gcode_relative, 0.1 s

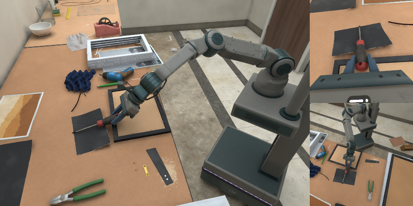R 537 691 44, 48 54 -69, 75 -66 0, 33. Camera 24 1135 703, 43 -62 -66, -82 -57 0

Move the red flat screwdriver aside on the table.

G91 G1 X-7.0 Y-9.1 Z1.5 A-1.1 B0.5 C-0.1 S22.8
